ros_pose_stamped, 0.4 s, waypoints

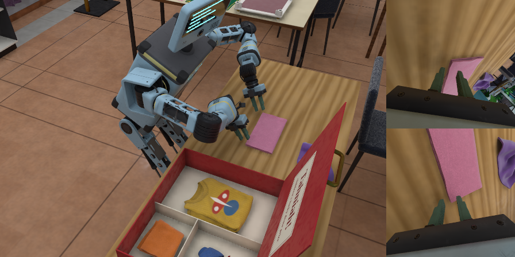R 456 -40 840, 50 7 -86, 86 -5 50, 28. L 454 201 842, 50 -29 -82, 86 1 52, 28. Base. Camera 793 -1297 2056, -32 67 -67, 90 44 0
right_pose: {position: {x: 0.4563, y: -0.0402, z: 0.8399}, orientation: {x: 0.695, y: 0.670, z: 0.211, w: 0.156}}
right_gripper: {position: 0.0284}
left_pose: {position: {x: 0.4541, y: 0.2012, z: 0.8418}, orientation: {x: 0.697, y: 0.650, z: 0.088, w: 0.290}}
left_gripper: {position: 0.0285}
base: {forward: 0.0000, left: 0.0000, turn_left: 0.000}

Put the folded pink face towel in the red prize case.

right_pose: {position: {x: 0.4477, y: -0.0402, z: 0.8549}, orientation: {x: 0.695, y: 0.669, z: 0.210, w: 0.156}}
left_pose: {position: {x: 0.4458, y: 0.2020, z: 0.8560}, orientation: {x: 0.697, y: 0.651, z: 0.086, w: 0.289}}
base: {forward: 0.0000, left: -0.0001, turn_left: 0.000}
